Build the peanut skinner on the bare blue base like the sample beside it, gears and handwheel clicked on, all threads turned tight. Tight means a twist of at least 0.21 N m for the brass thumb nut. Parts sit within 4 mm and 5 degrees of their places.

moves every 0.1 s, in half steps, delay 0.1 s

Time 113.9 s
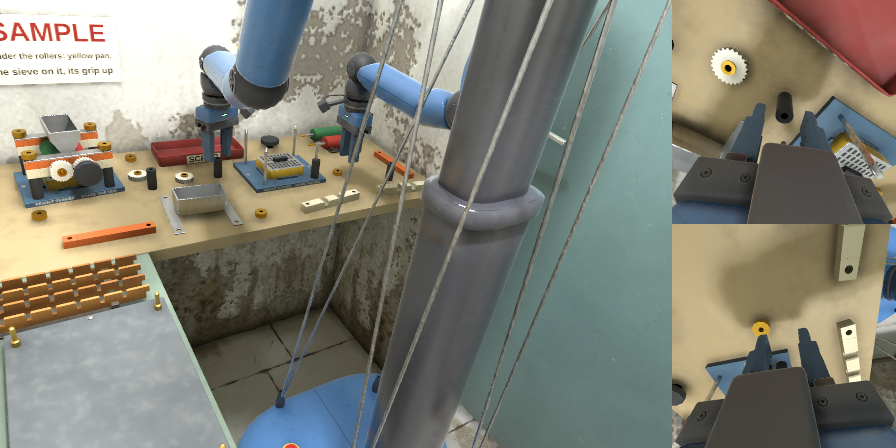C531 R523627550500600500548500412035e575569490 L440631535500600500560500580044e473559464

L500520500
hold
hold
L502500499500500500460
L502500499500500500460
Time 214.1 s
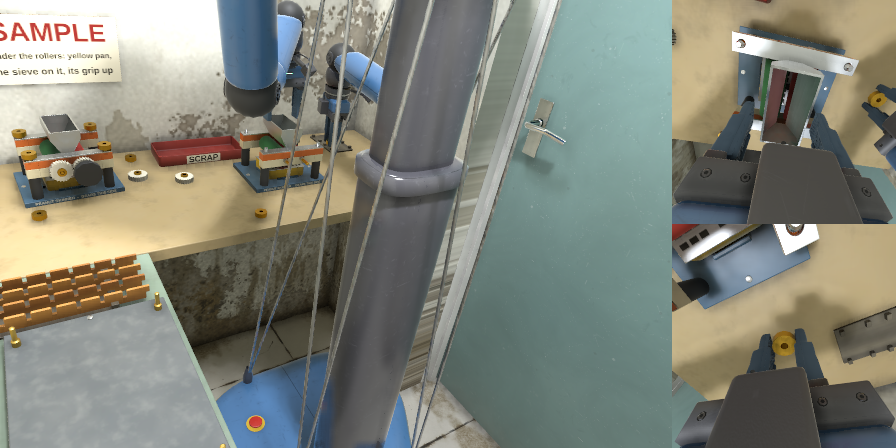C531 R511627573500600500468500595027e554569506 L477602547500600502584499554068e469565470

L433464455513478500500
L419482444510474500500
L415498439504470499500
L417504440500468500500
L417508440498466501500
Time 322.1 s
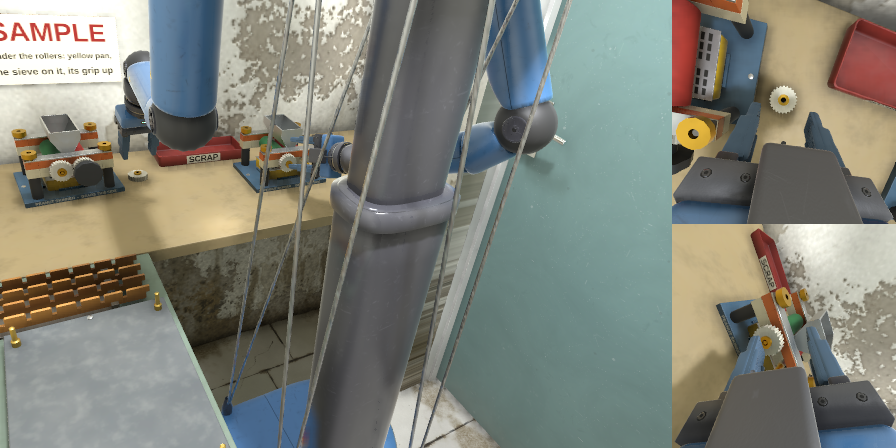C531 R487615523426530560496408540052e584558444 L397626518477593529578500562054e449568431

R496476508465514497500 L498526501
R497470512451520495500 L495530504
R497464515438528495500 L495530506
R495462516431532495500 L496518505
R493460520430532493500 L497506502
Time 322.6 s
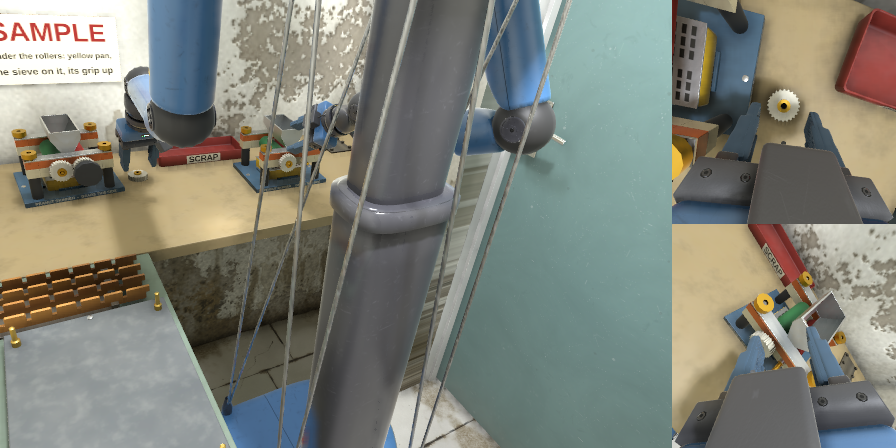C531 R486607526439559552504436577052e583558444 L396634520477593529578500562054e448567433

R489458526430534493500
R488456534432534494500 L500500500
R487454553437532493500
R483456571447528493500
R483464586471516495500
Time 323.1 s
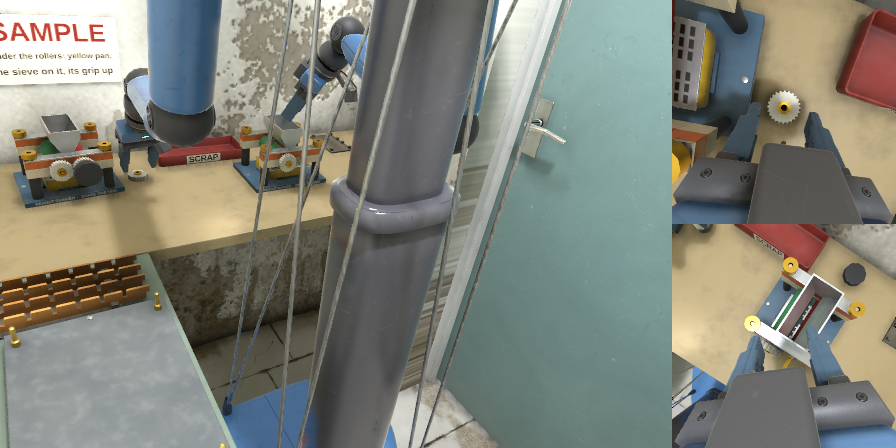C531 R483594537454586522531492595052e559568460 L396635520477593529578500562054e448567433

R483474596
R484486601
R482496602500500500500
R483512599
R480528596
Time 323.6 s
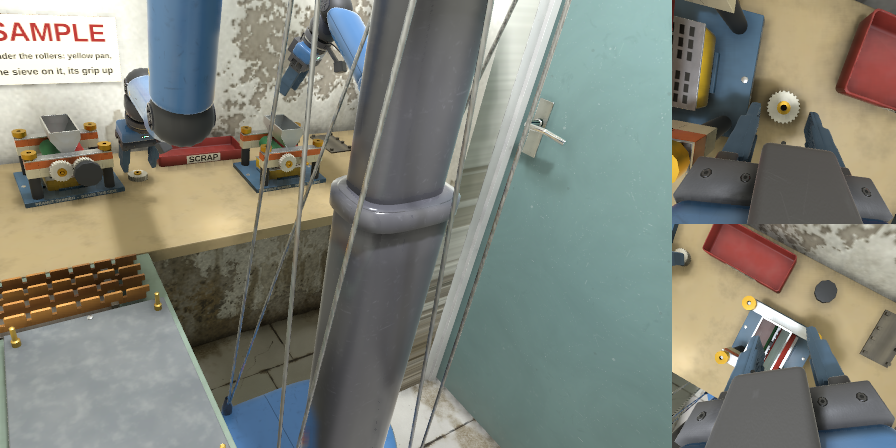C531 R478590564457589516535500594052e541568487 L396635520477593529578500562054e448567433

R480546589
R480560579
R481574567
R483582556
R486590544
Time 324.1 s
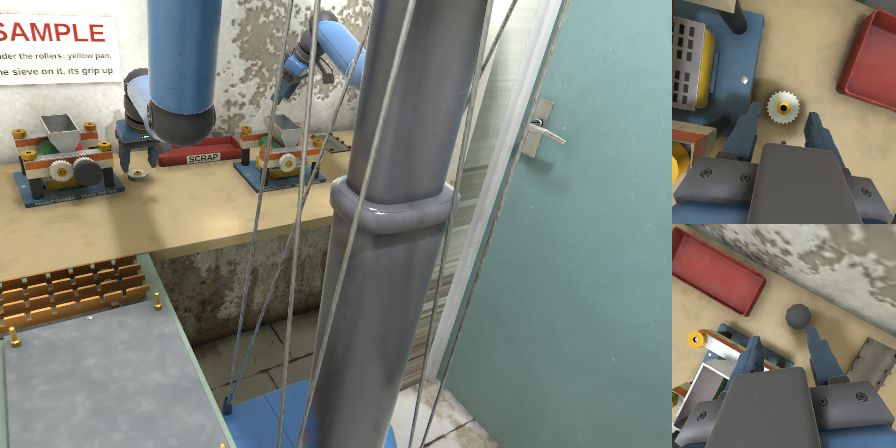C531 R472606586457589516535500594052e533562504 L396635520477593529578500562054e448567433

R492592532
R496578518
R498558507
R500530500
R500510497
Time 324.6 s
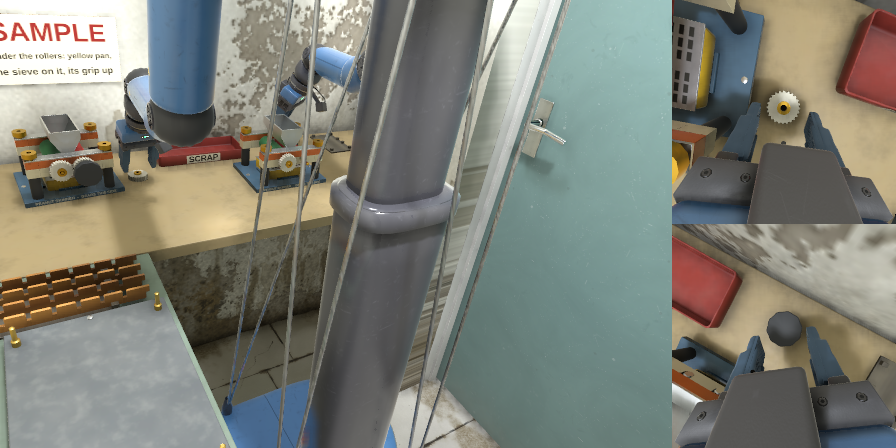C531 R470626592457589516535500594052e530558512 L396635520477593529578500562054e448567433

hold
hold
L500500500500502500508
L502500499
hold
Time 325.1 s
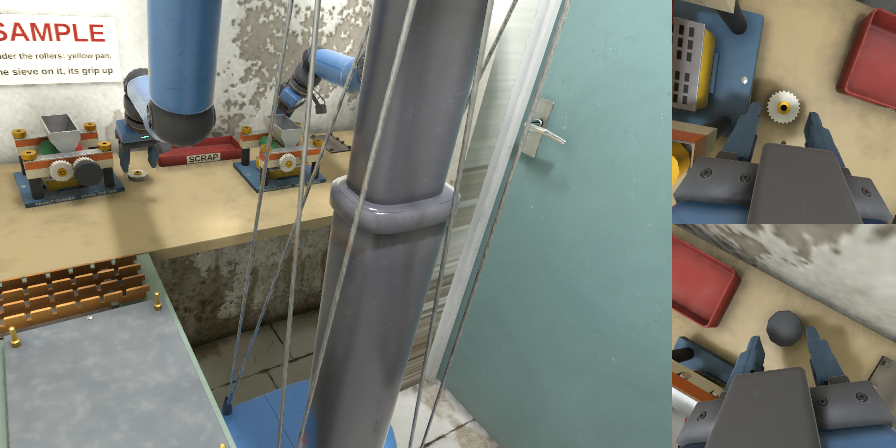C531 R470626592457589516535500594052e530558512 L396635520477593530579500562054e448567433

hold
L499498498
hold
hold
hold
L498514504
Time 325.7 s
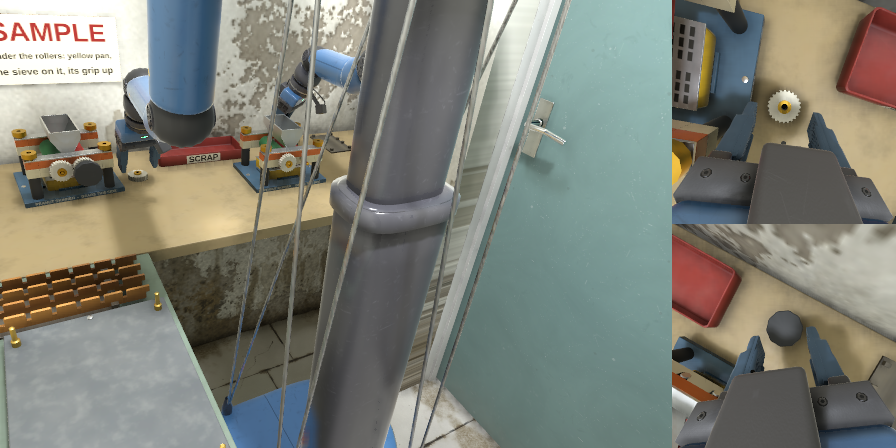C531 R470626592457589516535500594052e530558512 L396635519477593530579500562062e448567433

L494526509
L493528510
L493526508
L496516505
L498504501
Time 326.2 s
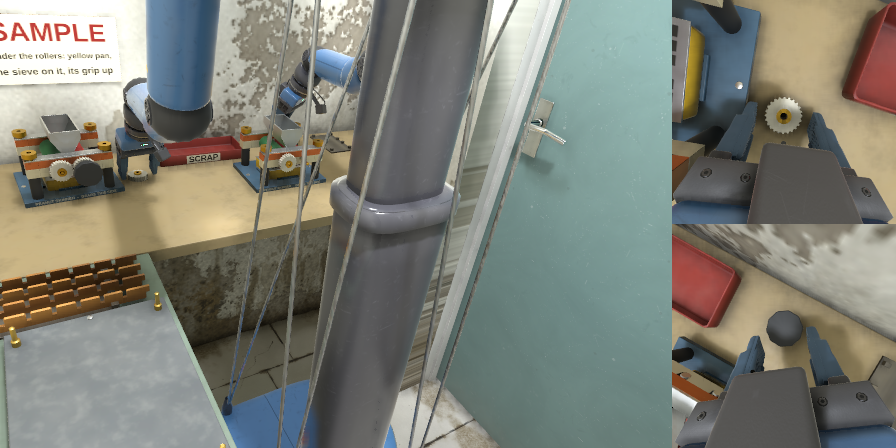C531 R470626592457589516535500594052e530558512 L394641521477593529579500562062e446566437

hold
L502498499500500500460
L502500499500500500460
L500500500500500500460
hold
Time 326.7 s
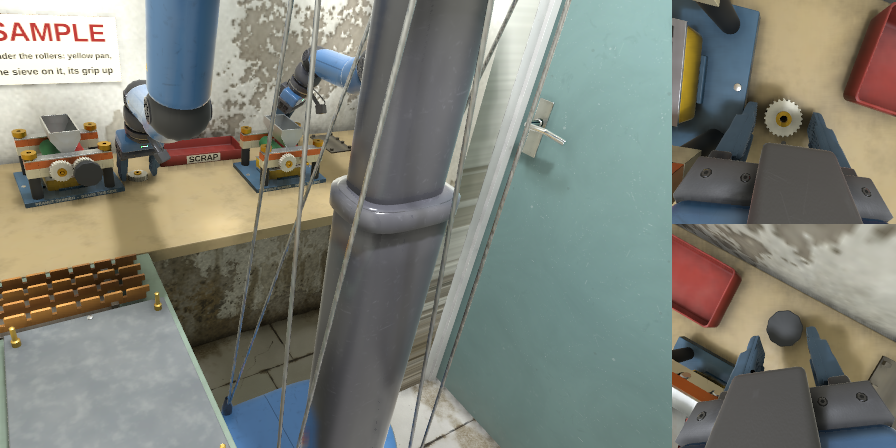C531 R470626592457589516535500594052e530558512 L394641522477593530579500562062e446566437

L500498500500500500460
L500500500500500500490
L500500500500500500490
L500500500500500500490
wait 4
R503512498500502500522 L500468500500498500500
R503524498499504498500 L499438498
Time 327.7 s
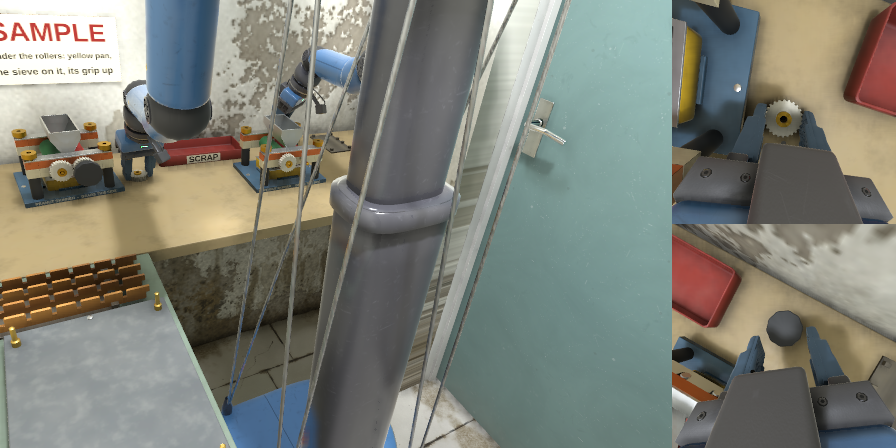C531 R470626592457589516535500594052e530558512 L394641522477593530579500562042e446566437

R499524498499504498500 L499432498
R496518501 L499442498500498500500
R497512500 L500466500
L500490500
hold
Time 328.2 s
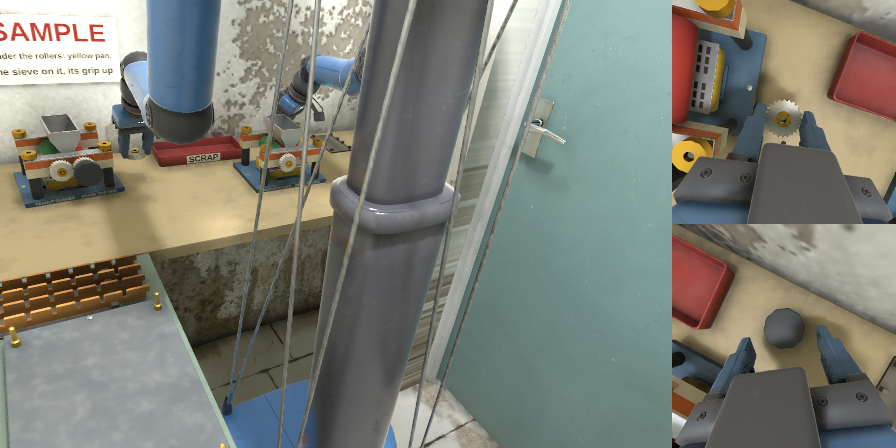C531 R470632592458589517537500593074e529557513 L394627522476593529578500563042e447567435

hold
hold
hold
R494514505 L500498500
R488528507
R485532507
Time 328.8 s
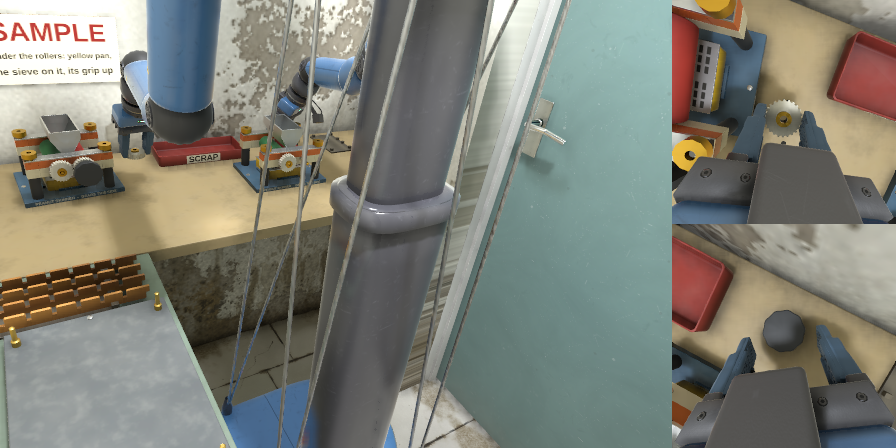C531 R469634593458589517537500593074e528556515 L394627521476593529578500563042e447567435

R485530507
R490518503
hold
hold
R503498498500500500460
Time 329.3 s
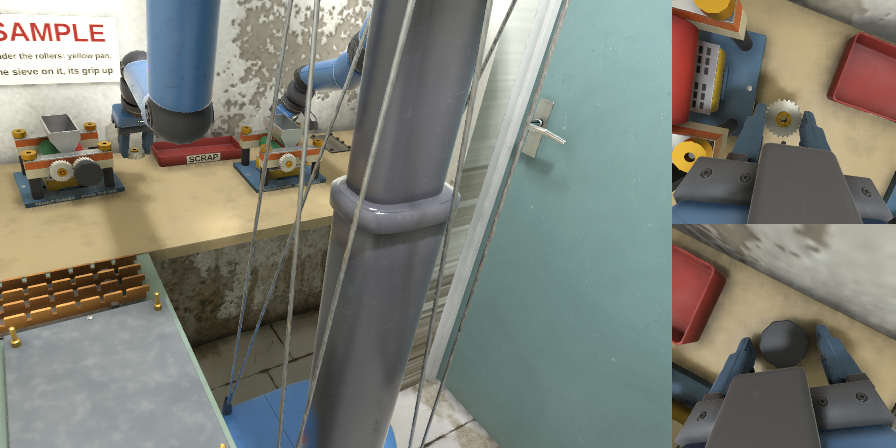C531 R466639594458589517537500593074e524552520 L394627522477593529578500563042e447567435

R502500499500500500460
R500500500500500500460
hold
R500500500500500500460
R500500500500500500460
